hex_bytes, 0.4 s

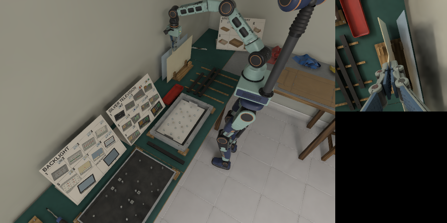R 49 943 1443, 0 100 0, -85 1 53, 2. Base. Camera 1226, 0 76 65, 100 0 0

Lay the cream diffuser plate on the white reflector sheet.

8057FA6E7800800800FFF800800800
